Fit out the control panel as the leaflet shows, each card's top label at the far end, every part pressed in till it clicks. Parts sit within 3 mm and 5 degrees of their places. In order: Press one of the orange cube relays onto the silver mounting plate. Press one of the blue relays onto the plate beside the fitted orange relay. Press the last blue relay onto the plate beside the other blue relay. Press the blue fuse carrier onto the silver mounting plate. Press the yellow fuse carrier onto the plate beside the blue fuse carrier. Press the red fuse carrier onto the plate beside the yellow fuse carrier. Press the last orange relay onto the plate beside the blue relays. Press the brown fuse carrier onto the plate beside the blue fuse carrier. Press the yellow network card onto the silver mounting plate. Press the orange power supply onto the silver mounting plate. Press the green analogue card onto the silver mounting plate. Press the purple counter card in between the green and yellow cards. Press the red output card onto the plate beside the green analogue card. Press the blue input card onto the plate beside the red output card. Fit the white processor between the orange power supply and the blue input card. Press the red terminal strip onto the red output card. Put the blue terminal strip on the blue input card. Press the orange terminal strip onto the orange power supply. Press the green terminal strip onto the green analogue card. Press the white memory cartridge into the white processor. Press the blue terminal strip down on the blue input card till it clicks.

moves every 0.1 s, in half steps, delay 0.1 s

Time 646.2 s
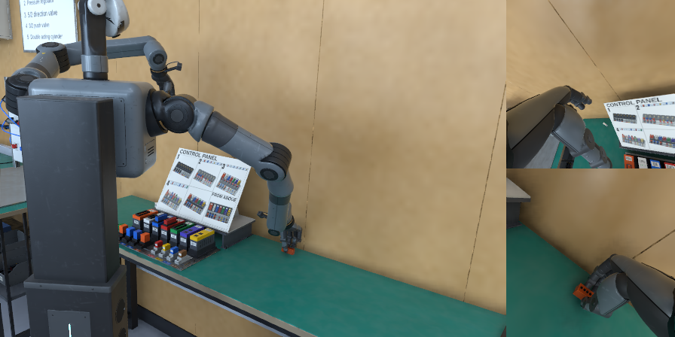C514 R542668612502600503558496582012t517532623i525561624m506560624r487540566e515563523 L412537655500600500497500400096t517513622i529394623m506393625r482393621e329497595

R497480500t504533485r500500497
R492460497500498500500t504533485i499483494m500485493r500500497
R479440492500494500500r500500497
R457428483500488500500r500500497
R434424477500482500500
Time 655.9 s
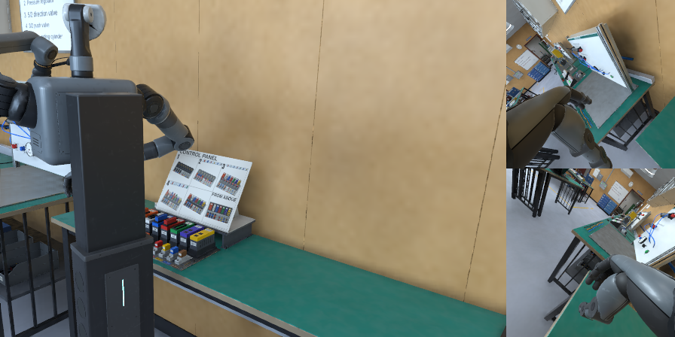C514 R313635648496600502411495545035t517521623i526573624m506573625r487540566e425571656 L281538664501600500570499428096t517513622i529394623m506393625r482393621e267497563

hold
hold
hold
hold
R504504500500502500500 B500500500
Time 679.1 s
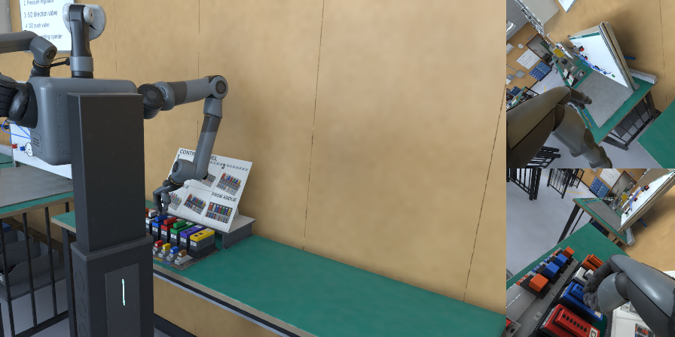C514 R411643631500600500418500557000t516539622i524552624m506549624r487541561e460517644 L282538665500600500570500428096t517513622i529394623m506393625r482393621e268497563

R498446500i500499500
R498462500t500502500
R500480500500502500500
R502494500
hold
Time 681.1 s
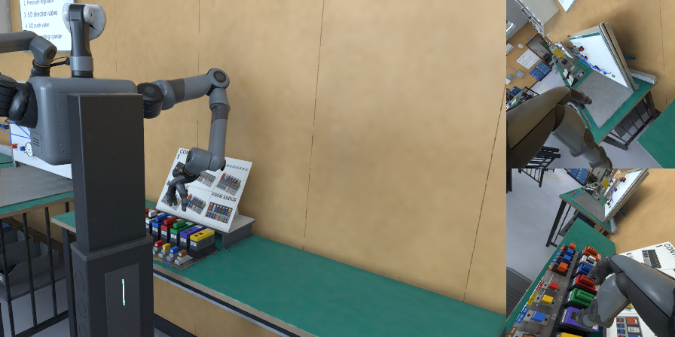C514 R435625599500600500434500575060t517508624i527585625m506585624r487540567e462513641 L281537664500600500570500428096t517513622i529394623m506393625r482393621e268497563

R569478405500520498500e540544454
R567480411500520498500e536544454
R562482417500520498500e533544452
R550486430500514500500e526534457
R539490446500510500500e518526463
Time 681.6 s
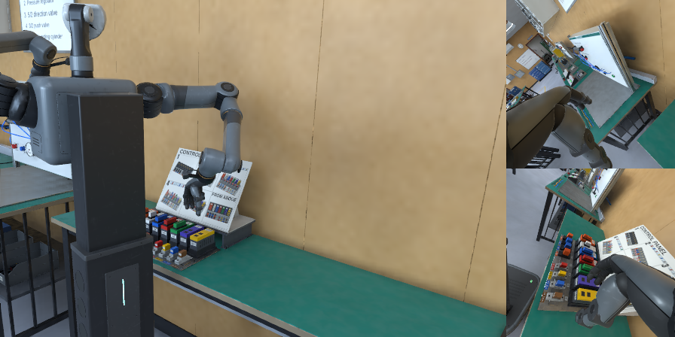C514 R453620575500600500450500587060t517508624i527585625m506585624r487540567e473525628 L281537664500600500570500428096t517513622i529394623m506393625r482393621e268497563

R526494467498508498500
R513496483
hold
R500500498500500500500
hold
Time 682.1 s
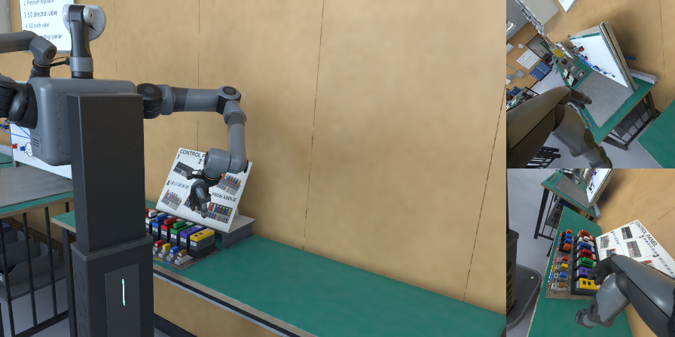C514 R457618569500600500454500589060t517508624i527585625m506585624r487540567e476528623 L281537665500600500570500428096t517513622i529394623m506393625r482393621e268498563

hold
hold
hold
hold
hold
hold
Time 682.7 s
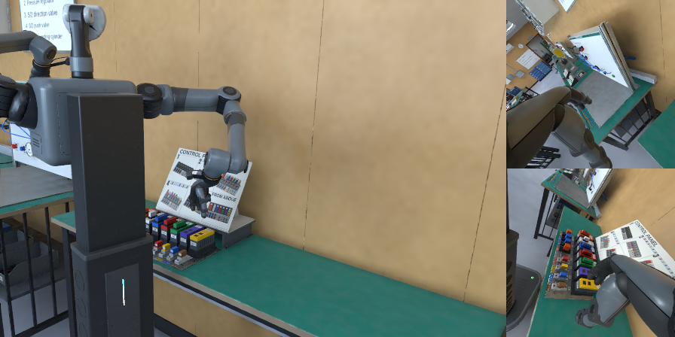C514 R457618569500600500454500589060t517508624i527585625m506585624r487540567e476528622 L281537664500600500570500428096t517513622i529394623m506393625r482393621e268498563

hold
hold
hold
hold
hold
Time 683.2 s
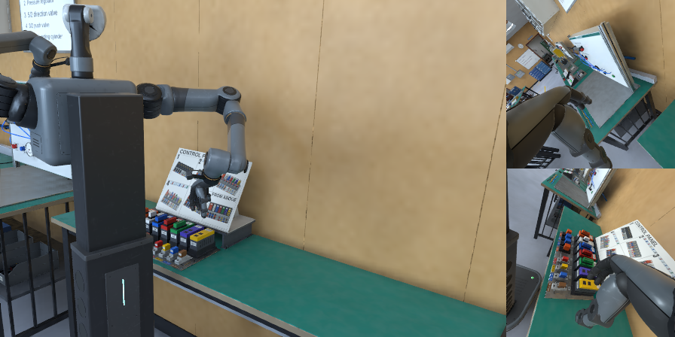C514 R457618569500600500454500589060t517508624i527585625m506585624r487540567e475528623 L281537664500600500570500428096t517513622i529394623m506393625r482393621e268498563

done
